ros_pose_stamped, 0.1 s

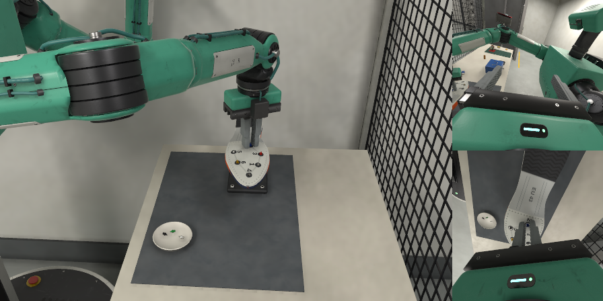R 656 53 178, -3 -4 -100, 90 44 -4, 11. L 337 249 483, -10 -99 -7, -99 10 11, 110. Camera 669 -768 713, -7 82 -56, 100 7 -1
right_pose: {position: {x: 0.6559, y: 0.0527, z: 0.1777}, orientation: {x: 0.528, y: 0.849, z: -0.025, w: 0.000}}
right_gripper: {position: 0.0108}
left_pose: {position: {x: 0.3370, y: 0.2488, z: 0.4833}, orientation: {x: 0.517, y: -0.517, z: 0.429, w: 0.530}}
left_gripper: {position: 0.1100}

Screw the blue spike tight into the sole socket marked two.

right_pose: {position: {x: 0.6566, y: 0.0524, z: 0.1776}, orientation: {x: 0.302, y: 0.953, z: -0.021, w: -0.005}}
left_pose: {position: {x: 0.3373, y: 0.2490, z: 0.4832}, orientation: {x: 0.517, y: -0.517, z: 0.429, w: 0.530}}
